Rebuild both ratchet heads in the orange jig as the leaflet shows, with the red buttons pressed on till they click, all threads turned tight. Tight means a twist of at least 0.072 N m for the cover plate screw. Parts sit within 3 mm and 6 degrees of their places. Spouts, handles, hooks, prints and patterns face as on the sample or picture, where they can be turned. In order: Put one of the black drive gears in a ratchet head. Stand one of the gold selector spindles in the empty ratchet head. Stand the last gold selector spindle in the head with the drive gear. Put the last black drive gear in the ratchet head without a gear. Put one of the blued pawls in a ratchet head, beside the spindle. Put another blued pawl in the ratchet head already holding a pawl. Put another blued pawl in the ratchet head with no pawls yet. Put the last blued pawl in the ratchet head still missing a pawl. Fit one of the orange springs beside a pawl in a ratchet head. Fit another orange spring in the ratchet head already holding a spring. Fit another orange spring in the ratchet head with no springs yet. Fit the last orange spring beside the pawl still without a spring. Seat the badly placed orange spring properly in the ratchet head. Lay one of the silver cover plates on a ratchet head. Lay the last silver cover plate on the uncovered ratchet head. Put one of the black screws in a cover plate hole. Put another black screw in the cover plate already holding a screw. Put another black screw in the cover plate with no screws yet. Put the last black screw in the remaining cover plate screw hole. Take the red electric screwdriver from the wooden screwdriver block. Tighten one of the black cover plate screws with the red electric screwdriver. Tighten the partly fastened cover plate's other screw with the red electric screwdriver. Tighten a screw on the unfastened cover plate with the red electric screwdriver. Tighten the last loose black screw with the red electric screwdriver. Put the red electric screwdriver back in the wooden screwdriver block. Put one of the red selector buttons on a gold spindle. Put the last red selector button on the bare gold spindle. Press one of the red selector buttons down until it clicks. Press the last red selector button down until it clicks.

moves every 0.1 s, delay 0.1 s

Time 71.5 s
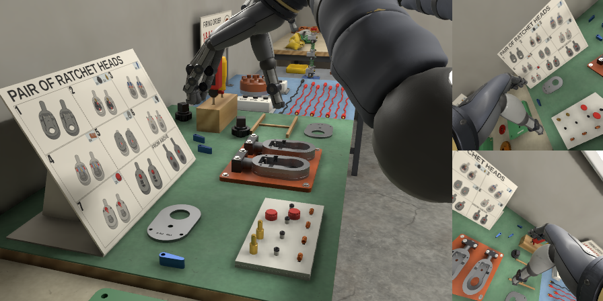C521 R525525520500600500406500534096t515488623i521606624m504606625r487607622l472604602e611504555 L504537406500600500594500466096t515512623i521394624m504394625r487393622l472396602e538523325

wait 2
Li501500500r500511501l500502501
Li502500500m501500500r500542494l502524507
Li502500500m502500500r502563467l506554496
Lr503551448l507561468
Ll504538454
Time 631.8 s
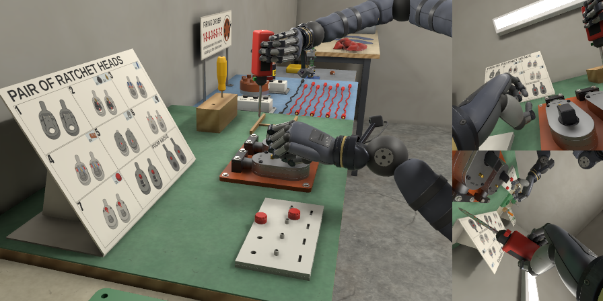C521 R518539531403503474526505404036t515520624i522571625m504571626r488570622l472587610e630516592 L524581462441561552571570498005t518468607i518438608m507457574r490460566l479461560e625609392

R474494533500517500500
R473498534500517500500e493502498
R473500534500517500500
R473500533499517500500
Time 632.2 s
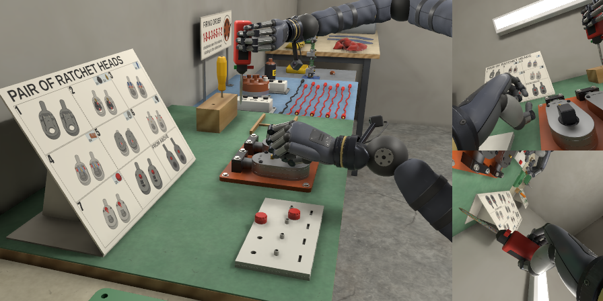C521 R506537547400503499501504400036t515520624i522571625m504571625r488570622l472587610e628517592 L524581462441561552571571498005t518468607i518438608m507457574r490460566l479461560e625609392

R473501532499517500500
R473503532500517499500
R476505528500515499500
R481505522500512500500
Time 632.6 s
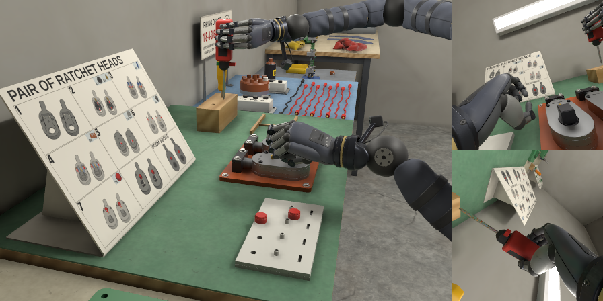C521 R494539562403505524476504403036t515520624i522571625m504571625r488570622l472587610e622522590 L524581462441561552571570498005t518468607i518438608m507457574r490460566l479461560e625609392

R488504513500507501500
R495502505500503501500
R500500501
hold
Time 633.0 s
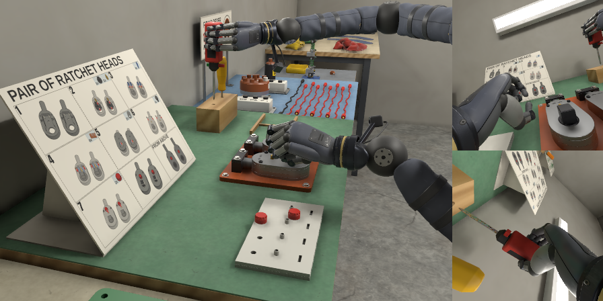C521 R489541568406504532468503405036t515520624i522571625m504571625r488570622l472587610e620526589 L524582462441561552571570498005t518468607i518438608m507457574r490460566l479461560e625609392

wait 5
R500499499
hold
hold
hold
R501500499t503543482m500488496
R502502499
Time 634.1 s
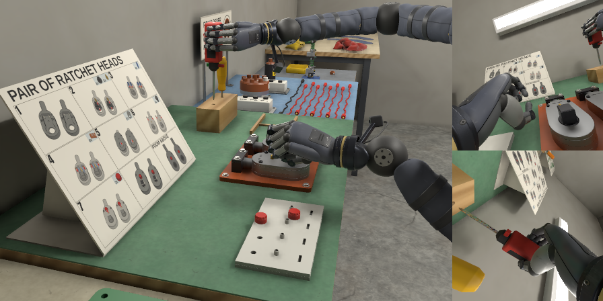C521 R490540568405504532468503405036t515520624i522571625m504571625r488570622l472587610e620526589 L524581462441561552571570498005t518468607i518438608m507457574r490460566l479461560e625609392

R503504500
R502505500
R501505500
R501506500
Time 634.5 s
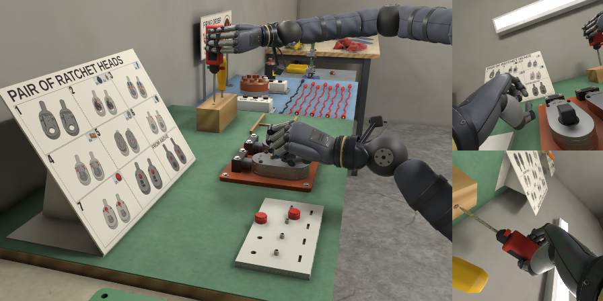C521 R490543568405504532468503405036t516520624i522571625m504571625r488570621l472587610e621528589 L524581462441561552571570498005t518468607i518438608m507457574r490460566l479461560e625609392

R501506499
R501504499
R501502500
R500500500
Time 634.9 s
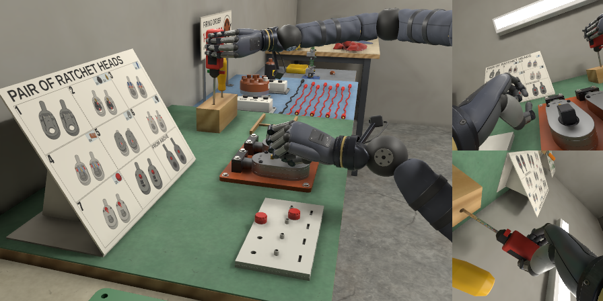C521 R490545568405504532468503405036t516520624i522571625m504571625r488570621l472587610e621530589 L524581462441561552571570498005t518468607i518438608m507457574r490460566l479461560e625609392

hold
hold
R501501499r500494499
R501504499
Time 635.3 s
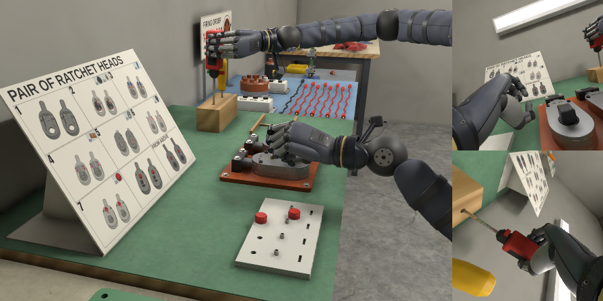C521 R490546568405504532468503405036t516520624i522571625m504571625r488570621l472587610e621531589 L524581462441561552571570498005t518468607i518438608m507457574r490460566l479461560e625609392

R501509500
R500514500
R500517499
R501518499
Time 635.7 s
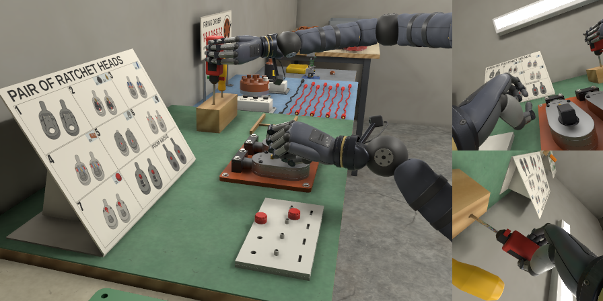C521 R490553568405504532468504405036t516520624i522571625m504571625r488570622l472587610e621536589 L524582462441561552571570498005t518468607i518438608m507457574r490460566l479461560e625609392

R501518499
R501516499
R501511499500500499500
R501507499
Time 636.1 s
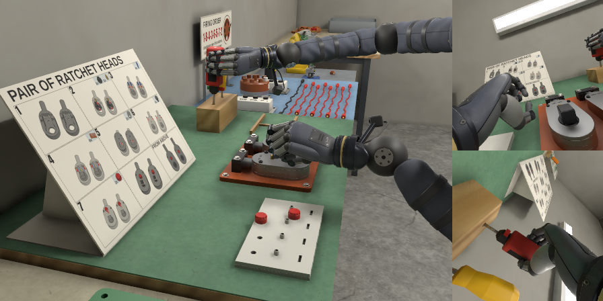C521 R490558568405504532468504405036t515520624i521571625m504571625r488570622l472587610e620541588 L524581462441561552571570498005t518468607i518438608m507457574r490460566l479461560e625609392

hold
hold
R502502500
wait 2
Lt500503504i499496506
Lt500513513i497482515
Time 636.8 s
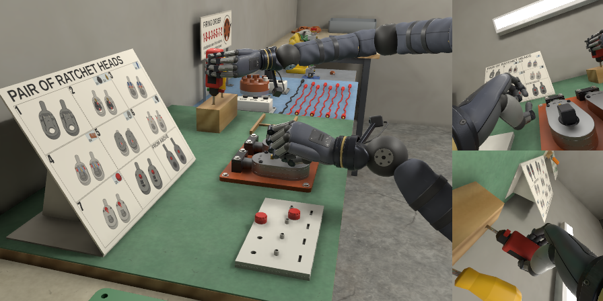C521 R490559568405504532468504405036t515520624i521571625m504571625r488570622l472587610e620541588 L524582462441561552571570498006t518468607i518438609m507457574r490460566l479461560e625609392

Lt501527517i496466516
Lt499536512i499466509
Lt500528505i501475501
Lt498517499i501489498
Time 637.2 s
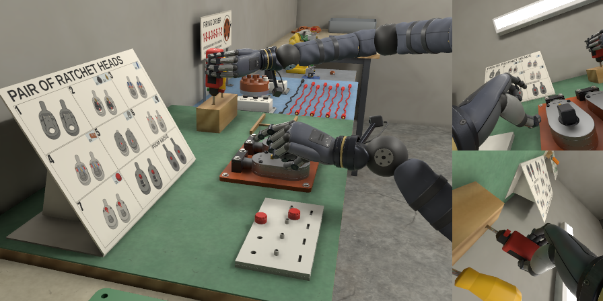C521 R490559568405504532468504405036t515520624i521571625m504571625r488570622l472587610e620541588 L524582462441561552571570498062t518504625i515399625m507457574r490460566l479461560e625609392

Lt498508499
hold
hold
Lt499501500
hold
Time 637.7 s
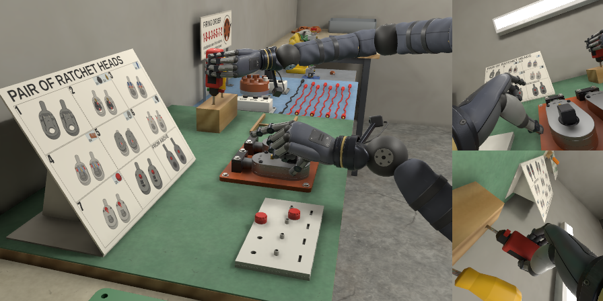C521 R490559568405504532468504405036t515520624i521571625m504571625r488570622l472587610e620541588 L524581462441561552571570498071t516512623i515395623m507457574r490460566l479461560e625609392

hold
hold
hold
Rt502536488i499480494m501491497r500495499 L500499499499501500500t500497501i500508502
Rt500514497i500492498m500496499r500498500 L499499497497503500500t500489501i500518502
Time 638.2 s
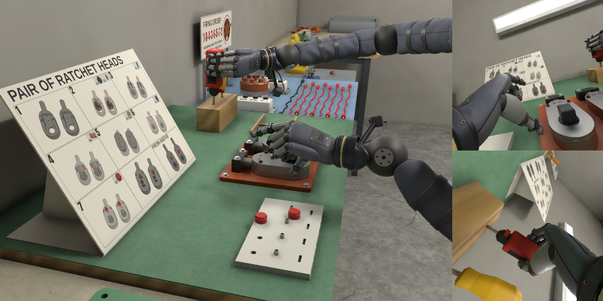C521 R490559568405504532468504405036t515520624i521571625m504571625r488570622l472587610e620541588 L524582462441561552571570497071t515512623i515395624m507457574r490460566l479461560e624609392

Rt500499500i500501500m500501500r500501500 L498499492494506499500t500488501i500517501
Rt500498500i500502500m500502500r500502500l500502499 L496500487492509497500t500488500i500512500
Rt500497500i500503500m500503500r500503500l500504499 L495499484490512496500t500489500i500512500
R501501500500500500500t500497500i500504500m500504500r500504500l500505498 L494499483488513496500t500488500i500513500
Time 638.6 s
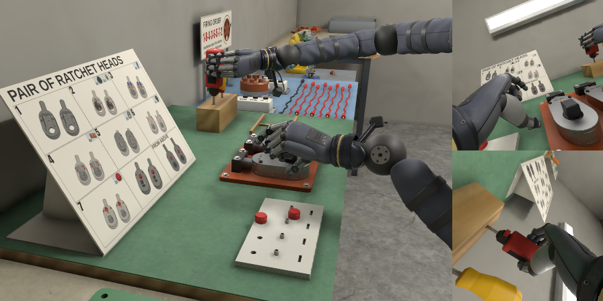C521 R490559568406504532468504405041t515517625i521574625m504573625r488572622l473587610e620541588 L523581457450569552572567480045t515497624i515416625m507457574r490460566l479461560e612603375

Rt500491499i500511500m500510500r500511500l500508497 L494498482488513496500t500487500i500512500
Rt500487500i500515500m500514500r500514500l500511495 L494499483488514496500t500489500i500505500
Rt500490500i500510500r500512500 L495499483488514496500t500490500i500504500
Rt500495500i500505500 L495498483488514496500t500501500i500503500l500500499
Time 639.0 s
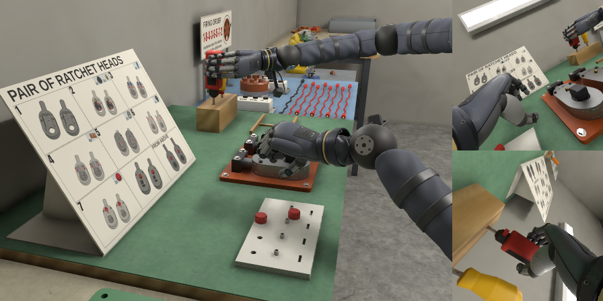C521 R490559568405504532468504405064t515507624i521586625m504585626r488584622l473594607e621541588 L521581451462580547569558457027t515484624i515427625m507457574r490460566l479461560e597584353

R502500499l499505498 L494499483488513496500t500497500i500509499m500500498r500500498l500500498
R506500498l499503499 L494499483488513496500t500496500i500501500m499500500r499500500l501500500
R515500495t500501500l499500500 L495499483488514496500t500494499i500503499r499500500l501500500
R523498492l500497502 L495500483488514496500t500497500i500496501m500500501r500500501l500500501
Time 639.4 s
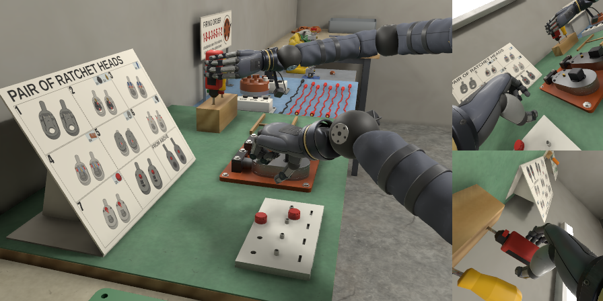C521 R492559567406504532468504405069t515505624i521588626m504588625r488588622l472599605e623543589 L519582443476589538561545435020t515480625i515432625m506457573r490460565l479461559e587563342

R528498491l500495502 L495503484488513495500i500497500
R529498491l500495502 L495505484488513495500
R524499492500500499500l500496502 L495507484488514496500
R517499493499500498500 L495509485488514496500
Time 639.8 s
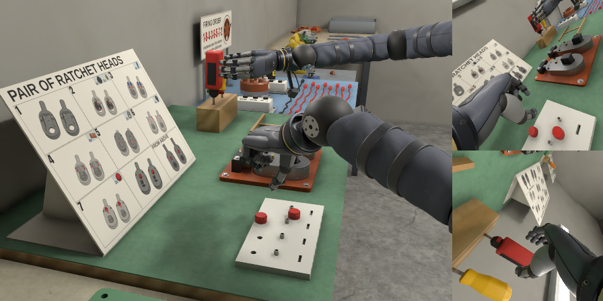C521 R504559563406504533468504405068t515505624i521588626m504588625r488588622l473591609e634547592 L517583435488596525549527417020t515478624i515429625m506457574r490460566l478461560e582557342

R511499494497500494500 L495510485488514496500
R508498496496500489500 L495510485488514496500
R508497497495500485500e498455506 L496508486489512496500
R509497497494500484500 L496507488490510497500
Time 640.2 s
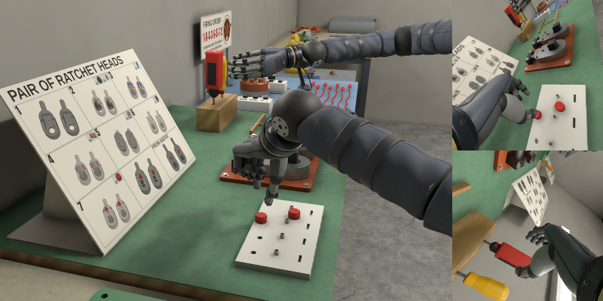C521 R509558561407520532468503405068t515505624i521588626m504588625r488588622l473590609e635535594 L515588427498600507529508405020t515478624i515429625m506457574r490460566l478461560e576557346

R508498496494500484500 L498505492493507498500
R507497498495501486500e495455497 L499502496496504499500
R507497498495501486500e496470496 L499501498
R508499497494501484500e497483497
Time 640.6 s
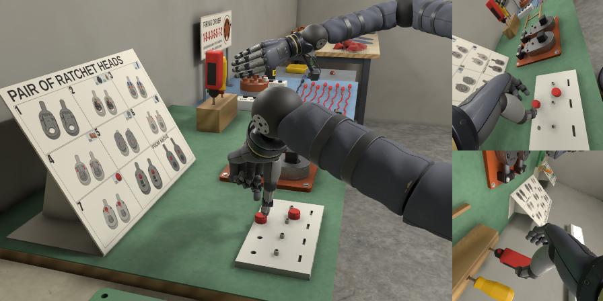C521 R512558560413539531468503405068t515505624i521588626m504588625r488588622l473591609e633517594 L515589425500600500522500403020t515478624i515429625m506457574r490460566l478461560e574557348

R509497496493500482500e498491498
R512497494493500482500 L500500500
R514497493493500482500
R516497493493501482500
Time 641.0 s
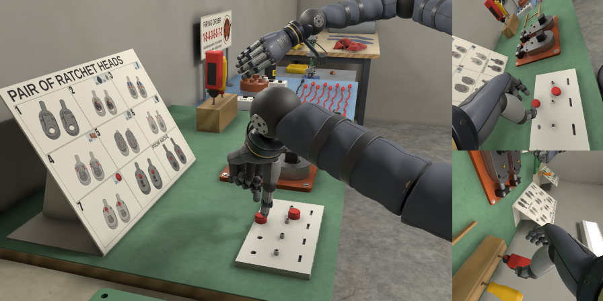C521 R518558557428565525468502405068t515505624i521588626m504588625r488588622l473591609e633514593 L514590425500600500523500403020t515478624i515429625m506457574r490460566l478461560e574557348

R518497493493501482500
R520499493494500482500
R522501492494500482500
R524503491493501482500
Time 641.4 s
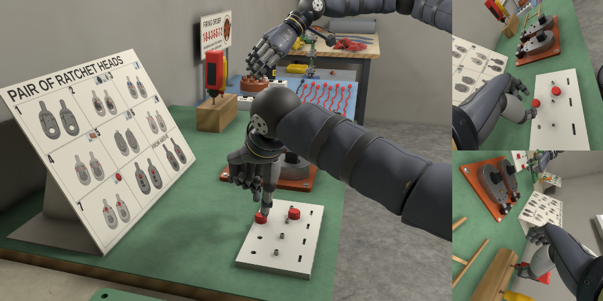C521 R526558554446582519469502405068t515505624i521588626m504588625r488588622l473591609e632511592 L514590425500600500523500403020t515478624i515429625m506457574r490460566l478461560e574557348

R526505491493501482500e501494499
R528506491494500482500e501494499
R528505490494500482500e500495499
R528506490493500482500
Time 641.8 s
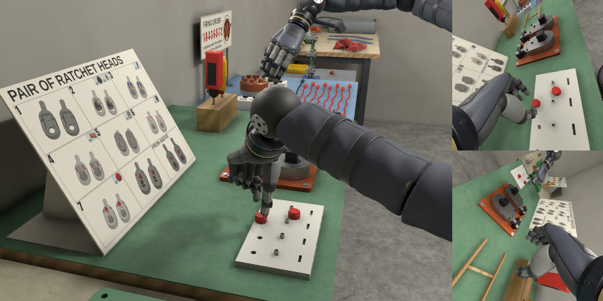C521 R540561549473596510468501405068t515505624i521588626m504588625r488588622l473591609e633509592 L514590425500600500523500403020t515478624i515429625m506457574r490460566l478461560e574557348

R527506490493500483500
R525506491494500484500
R521505493495501486500
R513504495497501491500
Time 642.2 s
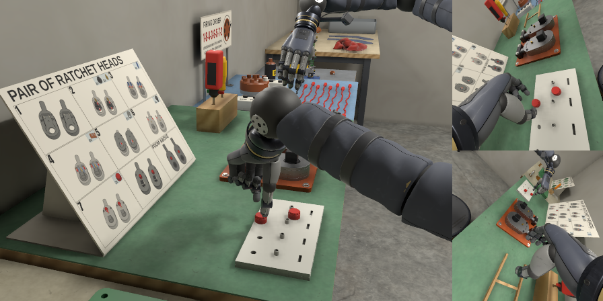C521 R551563546493600502468500405068t515505624i521588626m504588625r488588622l473591609e633510592 L514590425500600500523500403020t515478624i515429625m506457574r490460566l478461560e574557348

R507502498499500495500
hold
R500500500
hold
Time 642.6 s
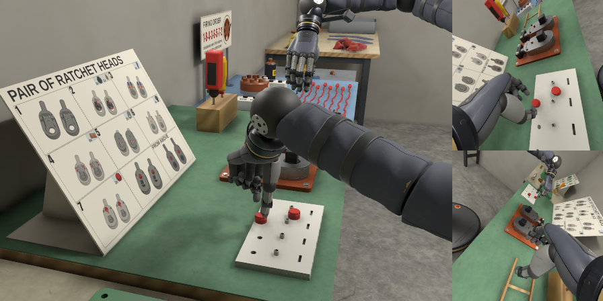C521 R554564545500600500468500405068t515505624i521588626m504588625r488588622l473591609e633510592 L514590425500600500523500403020t515478624i515429625m506457574r490460566l478461560e574557348

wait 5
R500500500 L501502499
L501505499500501500500
L501509499
L501512500
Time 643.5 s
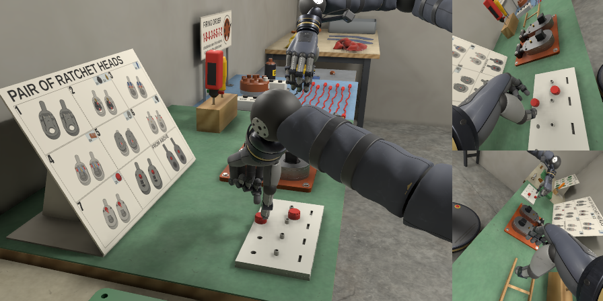C521 R554564545500600500468500405068t515505624i521588626m504588625r488588622l473591609e633510592 L515592424500600500522500402020t515478624i515429625m506457574r490460566l478461560e574558348

L500511500
L500507500
L500503500
L500501500
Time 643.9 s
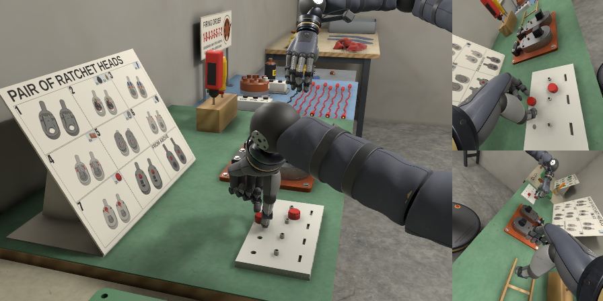C521 R554564545500600500468500405068t515505624i521588626m504588625r488588622l473591609e633510592 L515595424500600500522500402020t515478624i515429625m506457574r490460566l478461560e575559348

Lt500495500i500503500
hold
Lt500495500i500504500
Lt500495500i500504500
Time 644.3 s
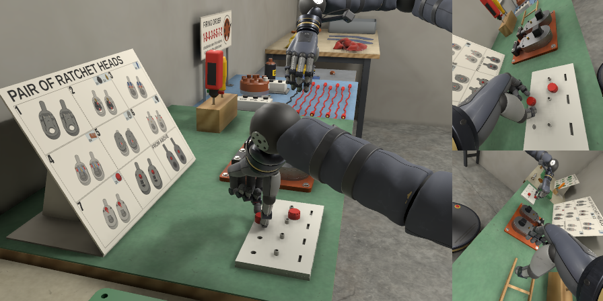C521 R554564545500600500468500405068t515505624i521588626m504588625r488588622l473591609e633510592 L515595424500600500522500402014t515473624i516431625m506457574r490460566l478461560e575559348

Lt500496500
Lt500496500i500504500
Lt500496500i500504500
Lt500495500
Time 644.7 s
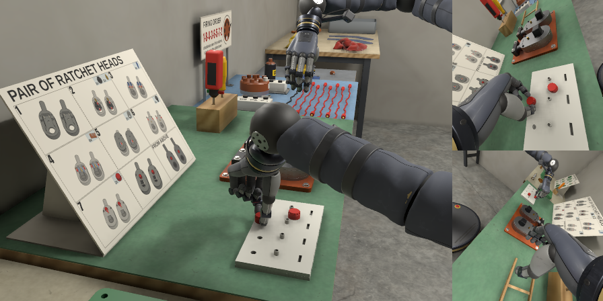C521 R554564545500600500468500405068t515505624i521588626m504588625r488588622l473591609e633510592 L515595424500600500522500402009t515469625i516435625m506457574r490460566l478461560e575559348

Lt500496499
Lt501492497i501508498m500500498r500499498l501500498
Lt501487495i502513495m500500497r500500497
Li502514496m500500497l501500497
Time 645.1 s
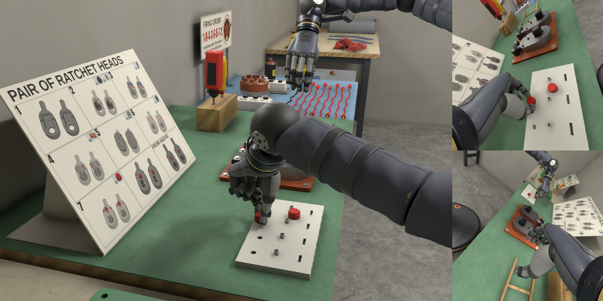C521 R554564545500600500468500405068t515505624i521588626m504588625r488588622l473591609e633510592 L515595424500600500522500402006t516467624i516436625m506457572r490460564l479461558e575559348

Lt501486496i502514496m500500497r500500497
Lm500500497r500500497l501500497
L500499500m500500497r500500497
L500495501m500500497r500500497l500500498
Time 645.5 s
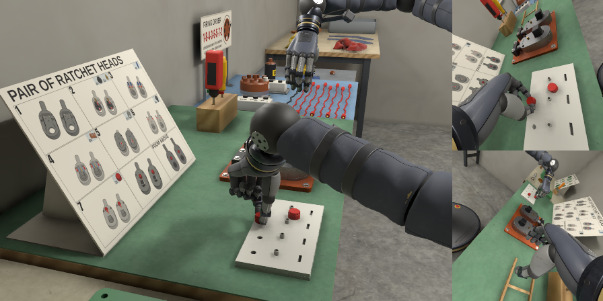C521 R554564545500600500468500405068t515505624i521588626m504588625r488588622l473591609e633510592 L515595424500600500522500402006t516467624i516436625m507457569r491460561l480461555e575559348

L501490504m500500497r500500497l500500498
L503483514500502500500
L505477526500503500500m500500497r499499498l500499498
L507474537500505500500
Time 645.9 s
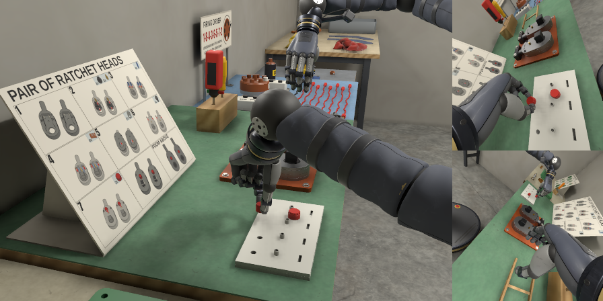C521 R554564544500600501468501405068t515505624i521588626m504588625r488588622l473591609e633510592 L516588430500600500520500402006t516467624i516436625m507457565r490460558l479460553e571559351

L508476544499506500500
L509484548499506500500m500499499r500499499l500499499
L509491550500507500500
R500500500 L510496551501507500500
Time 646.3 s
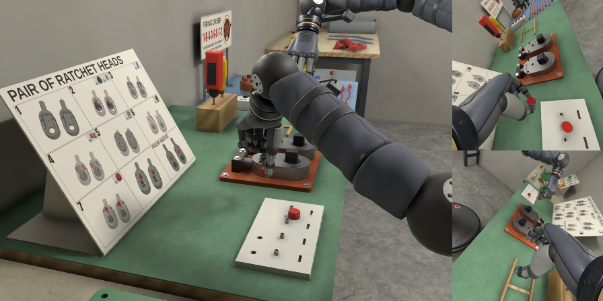C521 R554564545500600501468501405068t515505624i521588626m504588625r488588622l473591609e633510592 L520581453500600499509499400006t516467624i516436625m507456563r490459557l478459552e561561366

L509500551501507500500m500499499r500499499l500499499
L510503550500506500500
L509505548500506500500
L508506541501506500500
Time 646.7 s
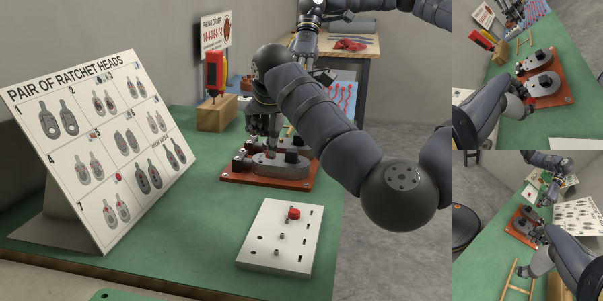C521 R554564545500600501468501405068t515505624i521588626m504588625r488588622l473591609e633510592 L524582472500600499500499400007t516467624i516436625m507455562r490458556l478458551e553563383

L506506531501504500500
L504506517500502501500
L502505507
L500503501
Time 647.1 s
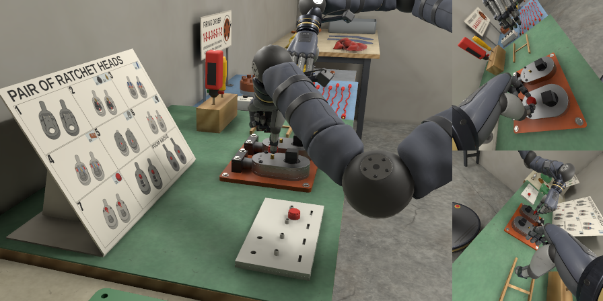C521 R554564545500600500468500405068t515505624i521588626m504588625r488588622l473591609e633510592 L525584481500600499496499400007t516467624i516436625m507455562r490458556l478458551e552565390

hold
hold
hold
L499500499
hold
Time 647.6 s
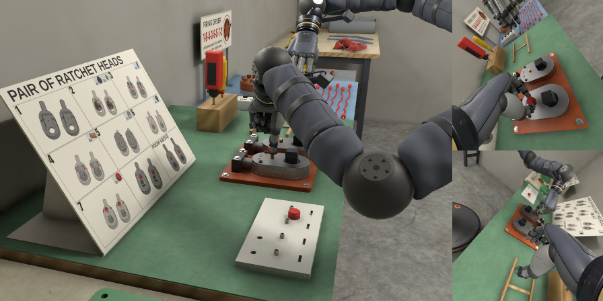C521 R554564545500600500468500405068t515505624i521588626m504588625r488588622l473591609e633510592 L525585481500600500496500400007t516467624i516436625m507455562r490458556l478458551e552565390

L499501499
L500503500
L500505500
L500507500
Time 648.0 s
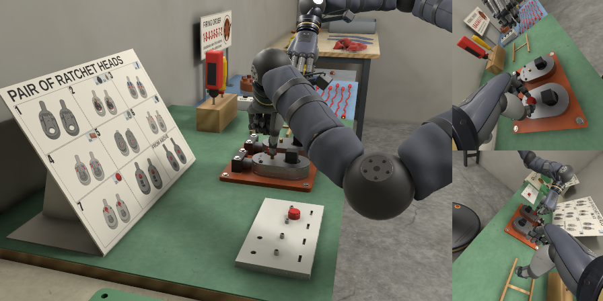C521 R554564545500600500468500405068t515505624i521588626m504588625r488588622l473591609e633510592 L525586481500600500496500400007t516467624i516436625m507455562r490458556l478458551e552565390

L500506500
L500504500
hold
hold
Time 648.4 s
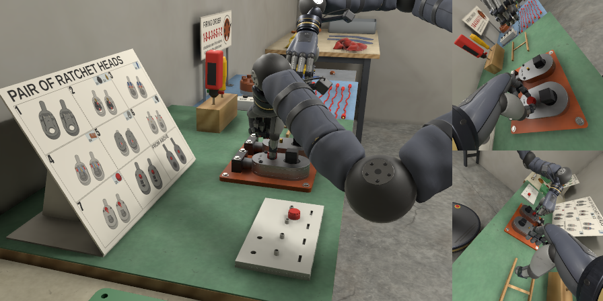C521 R554564545500600500468500405068t515505624i521588626m504588625r488588622l473591609e633510592 L525588481500600500496500400007t516467624i516436625m507455562r490458556l478458551e553566390

Lt501490497i501511497r500499500
Lt500497499i500504499
Lt500501500i500499500r500501500
Lt500502500i501498500r500501500
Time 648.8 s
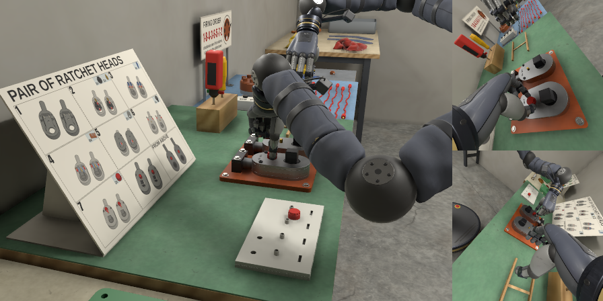C521 R554564545500600500468500405068t515505624i521588626m504588625r488588622l473591609e633510592 L525588481500600500496500400009t516468624i515435625m507455562r490458556l478458551e553566390

Lt500503500i501497500
Lt500504500i500496500
Lt499506500i499495500m500501505r500501502l500502504
Li499498500m500502507r500501506l500501503
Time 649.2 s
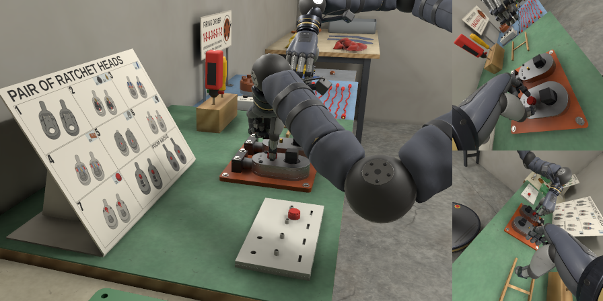C521 R554564545500600500468500405068t515505624i521588626m504588625r488588622l473591609e633510592 L525588481500600500496500400015t516473624i516431625m507455563r490459556l478459551e553566390

Lm500501508l501502506
Lm500500506l501500503
Lt500502500i500499500m500500502r500500502l500500503
L500496499m500500502r500500502l500500502
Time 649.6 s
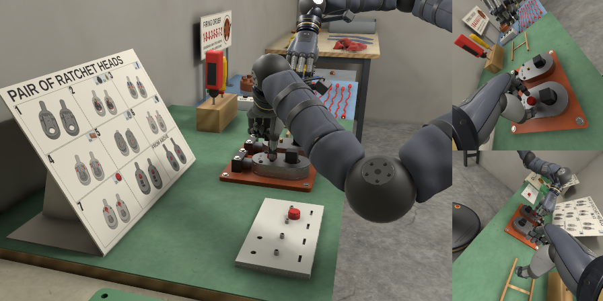C521 R554564545500600500468500405068t515505624i521588626m504588625r488588622l473591609e633510592 L525588481500600500496500400018t515476624i515430625m507456572r490459562l478460557e553566390

L500492498m500500502
L501487493500499500500r500500502
L502484486500498499500r500500502l500500501
L503485473500496500500m499500501
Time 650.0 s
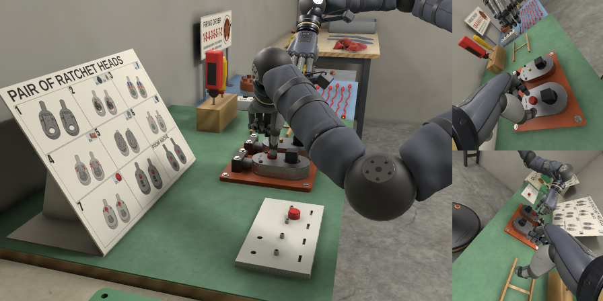C521 R554564545500600500468500405068t515505624i521588626m504588625r488588622l473591609e633510592 L525583478500600500498500400019t515477624i515429625m507457573r490460565l478460558e552564387

L504489462500495500500
L505494454500494500500r500500501l501501501e514494457
L504497452500493500500
L505500452500493499500
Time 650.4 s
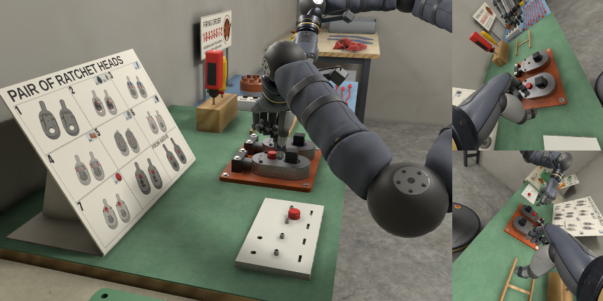C521 R554564545500600500468500405068t515505624i521588626m504588625r488588622l473591609e633511592 L527580457499600500508500400020t515477624i516429625m506457574r490460566l479461560e558562370

L505502452500493499500
L505506453500493500500
L505512454500494500500
L504519458500495499500
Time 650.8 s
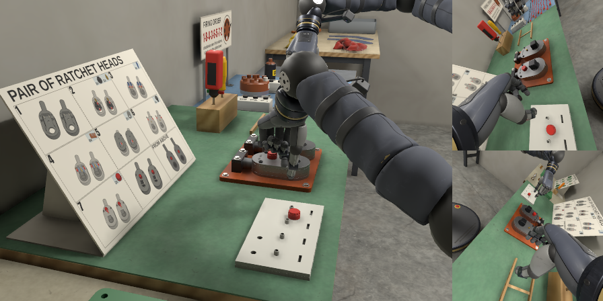C521 R554564545500600500468500405068t515505624i521588626m504588625r488588622l473591609e633510592 L529582439500600500517500401020t515477624i516429625m506457574r490460566l479461560e571558351

L503522465500495499500
L502517477
L501509488499498500500
L500503496
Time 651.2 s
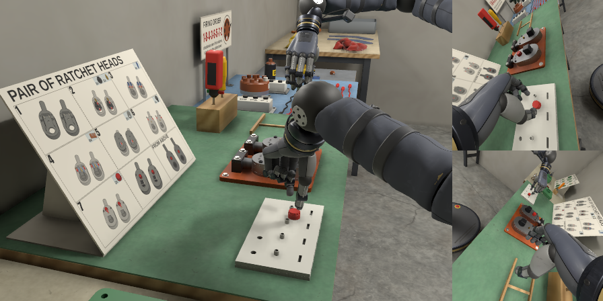C521 R554564545500600500467500405068t515505624i521588626m504588625r488588622l473591609e633510592 L530589428500600500522500402020t515477624i516429625m506457574r490460566l479461560e580554342

hold
hold
L500503500
L501506500
L501510500
